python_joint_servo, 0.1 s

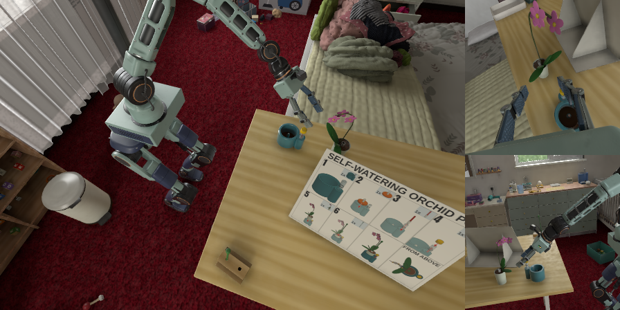R joints -66 40 -53 106 -9 10 55, 660 156 155, 72 -20 -66, -26 -96 0, 75. Torso joints 286. Base. Camera 606 -459 852, -21 45 -87, 94 35 -5
arm.servo_j([-1.151, 0.706, -0.929, 1.842, -0.165, 0.176, 0.967])
arm.gripper.move(0.075)
torso.move(0.286)
base.move(0.000, 0.000, 0.000)

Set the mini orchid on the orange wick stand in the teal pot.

arm.servo_j([-1.309, 0.938, -1.104, 1.799, -0.080, 0.196, 1.153])
